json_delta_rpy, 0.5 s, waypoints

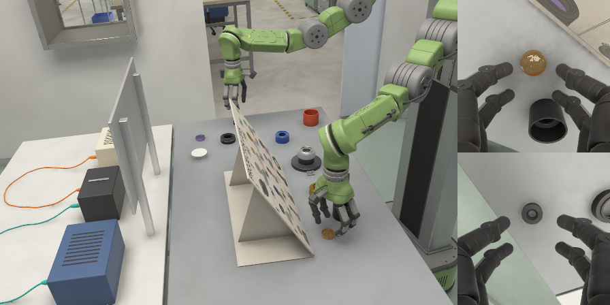R 638 -245 943, 0 0 -100, 59 81 0, 53, tips 18 -34 147, 18 35 147, -18 35 147, -18 -35 146. L 574 449 885, 0 0 -100, 41 -91 0, 48, tips 18 32 147, 18 -32 147, -18 -32 147, -18 32 147. Base. Camera 983 1182 1625, -17 -83 -53, -96 25 -8

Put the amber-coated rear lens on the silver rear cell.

{"right": {"position": {"x": -0.3, "y": -0.3, "z": 0.2}, "grip": 0.41, "thumb": {"thumb_x": -0.1, "thumb_y": -0.3, "thumb_z": 0.0}, "index": {"index_x": 0.0, "index_y": -0.3, "index_z": 0.0}, "middle": {"middle_x": 0.0, "middle_y": 0.2, "middle_z": -0.1}, "ring": {"ring_x": 0.0, "ring_y": -0.1, "ring_z": -0.1}}, "left": {"position": {"x": 0.0, "y": -0.3, "z": -19.6}, "rotation": {"roll": 0.1, "pitch": -0.2, "yaw": 0.0}, "grip": 0.23, "thumb": {"thumb_x": 0.0, "thumb_y": -10.5, "thumb_z": 0.0}, "index": {"index_x": 0.0, "index_y": 9.0, "index_z": 0.0}, "middle": {"middle_x": 0.0, "middle_y": 9.0, "middle_z": 0.0}, "ring": {"ring_x": 0.0, "ring_y": -8.5, "ring_z": 0.0}}, "base": {"forward": -0.1, "left": 0.1, "turn_left": 0.0}}
